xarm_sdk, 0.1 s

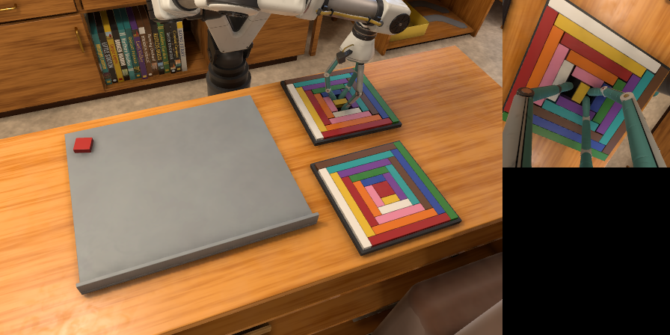R 412 193 19, -1 -10 -99, -100 4 0, 24, tips 0 -36 200, 9 4 200, -8 4 199. Base. Camera 1136 -350 776, -58 24 -78, 33 94 4
arm.set_servo_cartesian([412.5, 192.8, 19.4, 179.9, -5.9, -92.5])
arm.set_gripper_position(115)
arm.move_thumb(0.0, -36.1, 200.1)
arm.move_index(8.6, 4.4, 200.0)
arm.move_middle(-7.7, 4.3, 199.3)
base.move(0.0, 0.0, 0.0)

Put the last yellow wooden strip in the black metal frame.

arm.set_servo_cartesian([412.3, 193.4, 18.8, 179.8, -6.0, -92.5])
arm.set_gripper_position(108)
arm.move_thumb(0.0, -32.7, 200.3)
arm.move_index(8.4, 4.2, 200.1)
arm.move_middle(-8.7, 4.3, 201.1)
base.move(0.1, 0.3, 0.0)
